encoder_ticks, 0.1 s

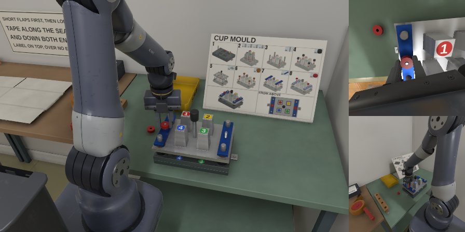R joints 9 20 114 0 47 159, 373 -48 108, 0 0 -100, 21 -98 0, 28. Torso joints 526. Base. Camera -297 -297 681, 76 24 -61, 27 -96 -5
2149,2270,3345,2051,2577,3855,28,526,0,0,2048

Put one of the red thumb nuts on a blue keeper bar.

2148,2271,3344,2051,2577,3918,18,526,0,0,2048
